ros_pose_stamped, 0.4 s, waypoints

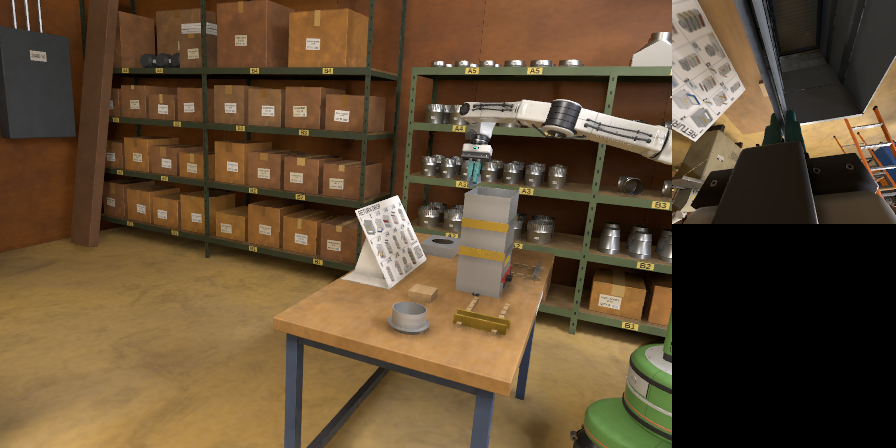R 557 -584 390, 31 15 -94, -43 90 0, 9. Base. Camera 1964 495 604, -59 -78 -22, -80 60 4
pose: {position: {x: 0.5566, y: -0.5839, z: 0.3902}, orientation: {x: -0.218, y: 0.960, z: 0.041, w: 0.170}}
gripper: {position: 0.0088}
base: {forward: 0.0000, left: 0.0000, turn_left: 0.000}

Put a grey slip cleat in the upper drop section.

pose: {position: {x: 0.5585, y: -0.5867, z: 0.3878}, orientation: {x: -0.218, y: 0.960, z: 0.039, w: 0.171}}
gripper: {position: 0.0000}
base: {forward: -0.0001, left: 0.0000, turn_left: 0.000}
